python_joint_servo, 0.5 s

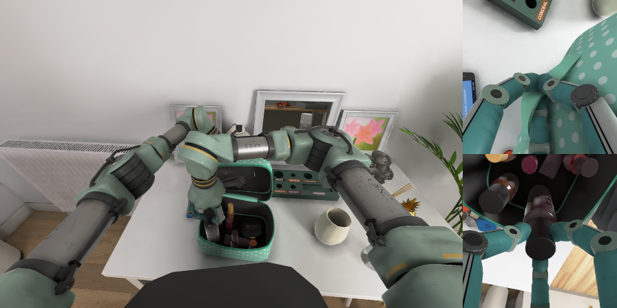R joints 83 10 -86 109 -135 117 79, 398 28 913, 0 0 -100, -94 35 0, 23, tips 0 -19 146, 17 10 146, -18 11 146. L joints 75 2 -66 42 -109 99 -126, 588 -87 908, -23 -61 -76, -57 -55 61, 0, tips 0 5 148, 5 -4 148, -9 -7 149. Torso joints 348. Base. Camera 112 -8 1390, 75 -7 -66, -9 -100 0
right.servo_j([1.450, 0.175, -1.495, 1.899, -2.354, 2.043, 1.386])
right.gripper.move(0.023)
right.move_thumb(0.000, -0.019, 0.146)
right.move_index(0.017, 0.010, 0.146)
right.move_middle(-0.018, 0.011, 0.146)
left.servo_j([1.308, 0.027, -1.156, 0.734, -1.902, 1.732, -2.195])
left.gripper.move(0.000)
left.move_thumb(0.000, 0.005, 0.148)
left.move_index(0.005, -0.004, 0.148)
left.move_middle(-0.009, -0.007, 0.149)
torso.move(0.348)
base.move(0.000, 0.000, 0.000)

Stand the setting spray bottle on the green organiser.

right.servo_j([1.613, 0.166, -1.403, 1.880, -2.220, 2.139, 1.340])
right.gripper.move(0.009)
right.move_thumb(0.000, -0.003, 0.138)
right.move_index(-0.002, -0.002, 0.135)
right.move_middle(0.001, -0.001, 0.135)
left.servo_j([1.306, 0.029, -1.155, 0.737, -1.902, 1.728, -2.193])
left.gripper.move(0.044)
left.move_thumb(0.000, -0.025, 0.127)
left.move_index(-0.029, 0.017, 0.115)
left.move_middle(0.027, 0.015, 0.116)
